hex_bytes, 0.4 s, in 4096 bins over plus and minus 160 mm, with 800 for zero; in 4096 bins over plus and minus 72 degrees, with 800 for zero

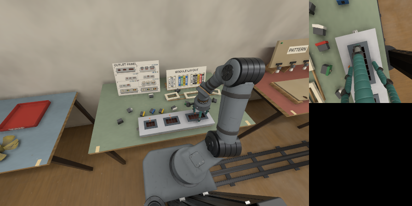R 354 687 433, 25 97 5, 62 -12 -77, 84. Base. Camera 761, 0 78 63, 100 0 0

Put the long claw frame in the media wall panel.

801806800801803801389800800800
